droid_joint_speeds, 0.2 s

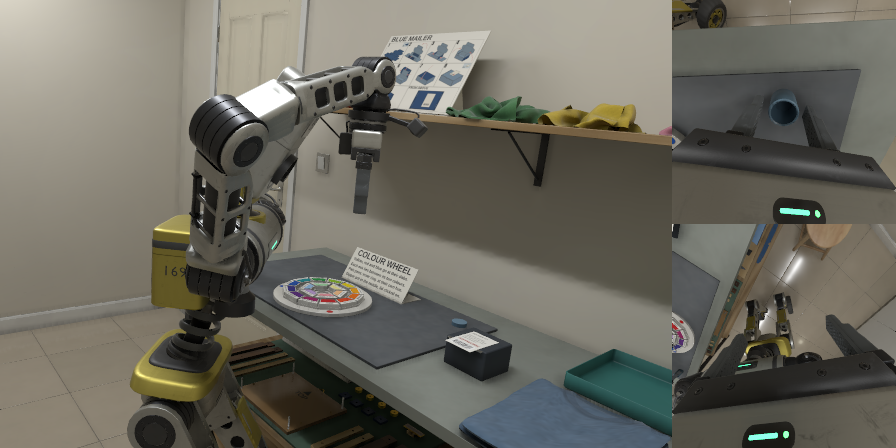R joints -8 144 54 95 -28 108 -132, 283 -189 450, 0 0 -100, 0 -100 0, 110. L joints 57 136 -114 77 -52 57 130, -104 676 45, -6 -3 -100, -45 89 0, 56. Torso joints 383. Base. Camera 272 -1117 598, -3 98 -20, 99 5 9

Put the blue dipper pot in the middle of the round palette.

[0.00, 0.00, 0.00, 0.00, 0.00, 0.00, 0.00, 0.00, 0.00, -0.03, 0.00, -0.05, 0.02, 0.06, -0.01, 0.86, 0.000, 0.000, 0.000, 0.00]
